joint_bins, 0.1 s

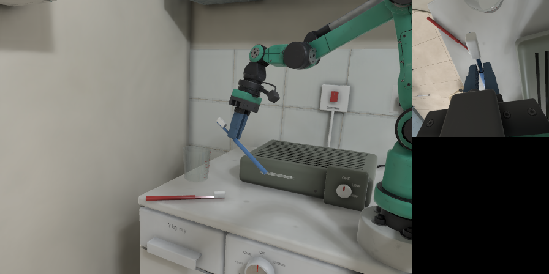R joints 19 14 116 15 83 -12, 346 -69 139, 21 21 -96, -11 -97 -23, 9. Camera 54 575 287, 48 -85 -22, -87 -50 3

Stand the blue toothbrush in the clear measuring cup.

128 132 116 133 117 118 0
